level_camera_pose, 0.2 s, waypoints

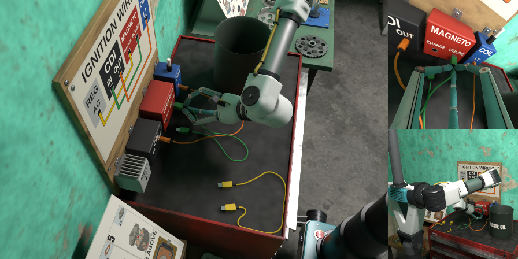R -32 796 608, -73 53 43, 51 0 86, 6, tips 0 -9 198, 8 6 199, -8 5 200. Camera 857, -1 83 55, 100 1 0
R492699402427553543551500586006t500500500i500500500m500500500

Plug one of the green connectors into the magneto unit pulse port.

R488699404427553543551500586009t500497502i503498501m500499499
